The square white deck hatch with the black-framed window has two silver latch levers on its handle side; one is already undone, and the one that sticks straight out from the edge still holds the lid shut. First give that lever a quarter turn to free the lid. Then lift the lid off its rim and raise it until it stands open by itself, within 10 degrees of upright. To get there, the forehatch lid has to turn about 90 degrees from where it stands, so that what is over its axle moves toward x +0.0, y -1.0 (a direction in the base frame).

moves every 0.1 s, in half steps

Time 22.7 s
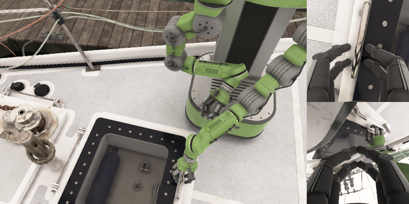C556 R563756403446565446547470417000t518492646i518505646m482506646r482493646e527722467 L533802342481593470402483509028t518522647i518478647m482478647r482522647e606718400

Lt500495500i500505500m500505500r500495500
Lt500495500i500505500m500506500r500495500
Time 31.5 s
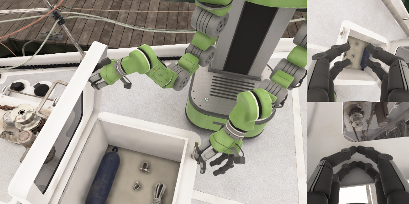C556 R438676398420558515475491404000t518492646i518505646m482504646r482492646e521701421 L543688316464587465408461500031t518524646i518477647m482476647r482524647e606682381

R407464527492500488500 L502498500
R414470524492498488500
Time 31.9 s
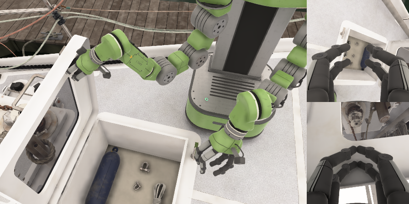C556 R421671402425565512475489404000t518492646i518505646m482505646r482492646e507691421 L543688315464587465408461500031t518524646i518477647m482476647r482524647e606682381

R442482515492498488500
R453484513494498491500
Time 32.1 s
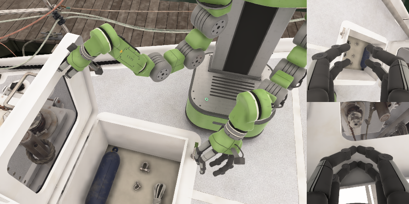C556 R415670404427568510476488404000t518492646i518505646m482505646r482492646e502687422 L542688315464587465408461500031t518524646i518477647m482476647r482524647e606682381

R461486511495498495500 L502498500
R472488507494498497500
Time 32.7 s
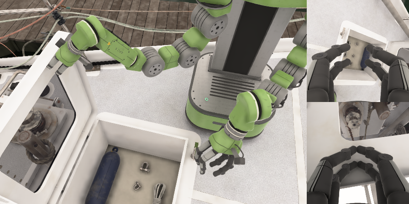C556 R408669405430571507477486404000t518492646i518505646m482505646r482492646e496682424 L542688315464587465408461500031t518524646i518477647m482476647r482524647e606682381

hold
R502494500
hold
L502496500
hold
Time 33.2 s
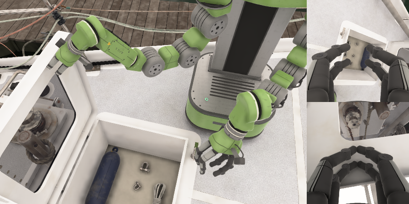C556 R408669405430571507477486404000t518492646i518505646m482505646r482492646e496682424 L542688315464587465408461500031t518524646i518477647m482476647r482524647e606682381

hold
hold
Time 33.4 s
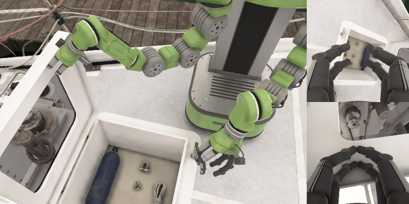C556 R408669405430571507477486404000t518492646i518505646m482505646r482492646e496682424 L542688315464587465408461500031t518524646i518477647m482476647r482524647e606682381

R513494494495500503500t500500499i500499499m500500499r500501499
R525492488493498505500t500491500i500510500m500511500r500491500
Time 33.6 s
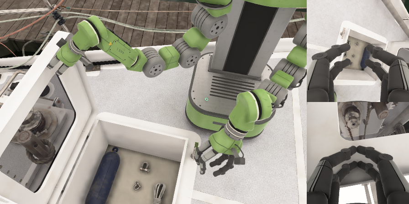C556 R409668405429570506477484404000t518491646i518505646m482506646r482492646e497683424 L542688315464587465408461500031t518524646i518477647m482476647r482524647e606682381

R537492479493496507500t500482501i500521501m500522501r500480501
R544496472493496507500t500481501i500524501m500524501r500478501
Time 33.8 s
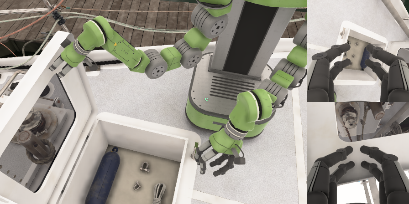C556 R413668402427568503479481404022t518479647i518517647m482519646r482480646e499685424 L543688315464587465408461500031t518524646i518477647m482476647r482524647e606682381

R558494464492496509500i500517501m500516501r500485501
R567490460492496509500t500495500i500508500r500494500
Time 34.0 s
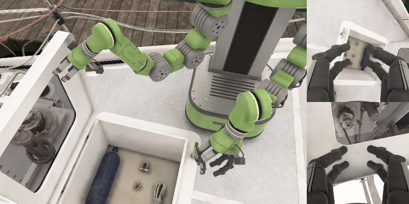C556 R419667398425566500481478404040t518471647i518528647m482529647r482471647e502688422 L542688315464587465408461500031t518524646i518477647m482476647r482524647e606682381

R573488457492494509500t500499500m500502500
R575488458491494506500
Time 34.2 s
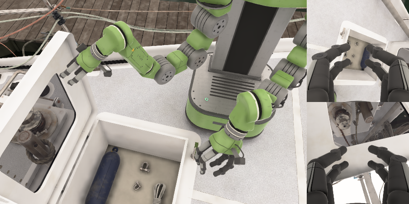C556 R426666394422563496484475405042t518471647i518529647m482530647r482471647e507690421 L543688315464587465408461500031t518524646i518477647m482476647r482524647e606682381

R575490462491494506500t500501500m500499500r500501500
R570488465493494507500i500499500
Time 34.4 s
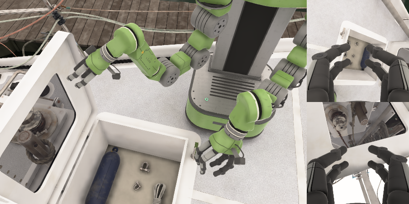C556 R434665389421561492487471405042t518471647i518529647m482529647r482471647e512692419 L543688315464587465408461500031t518524646i518477647m482476647r482524647e606682381

R545492478
Re523494508
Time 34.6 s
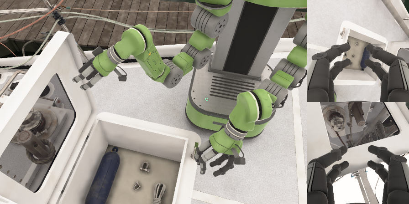C556 R438664387420560491488470405041t518472647i518528647m482529647r482471647e515694418 L543688315464587465408461500031t518524646i518477647m482476647r482524647e606682381

R502498500m500499500r500501500
Re511494508
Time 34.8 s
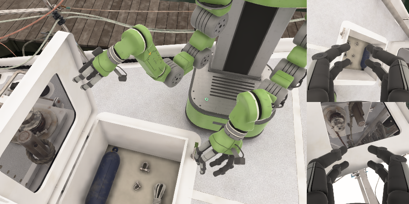C556 R437664387421560491488470405040t518472647i518528647m482528647r482472647e516693419 L542688315464587465408461500031t518524646i518477647m482476647r482524647e606682381

hold
hold
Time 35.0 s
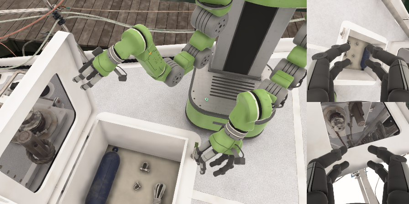C556 R437664387421560491488470405040t518472647i518528647m482528647r482472647e516693419 L543688315464587465408461500031t518524646i518477647m482476647r482524647e606682381

hold
hold
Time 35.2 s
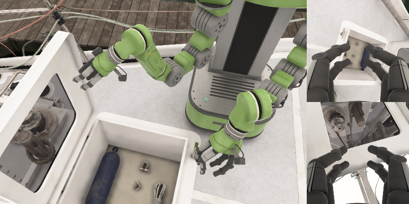C556 R437664387421560491488470405040t518472647i518528647m482528647r482472647e516693419 L543688315464587465408461500031t518524646i518477647m482476647r482524647e606682381

hold
hold
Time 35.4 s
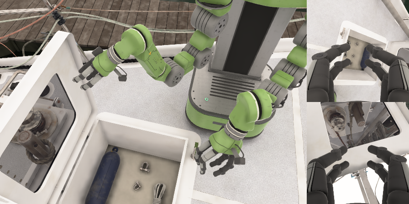C556 R437664387421560491488470405040t518472647i518528647m482528647r482472647e516693419 L543688315464587465408461500031t518524646i518477647m482476647r482524647e606682381

hold
hold
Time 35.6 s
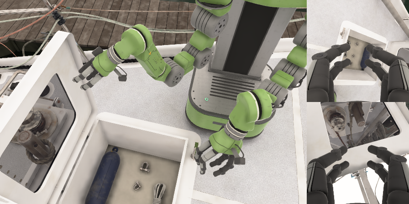C556 R437664387421560491488470405040t518472647i518528647m482528647r482472647e516693419 L543688315464587465408461500031t518524646i518477647m482476647r482524647e606682381

done
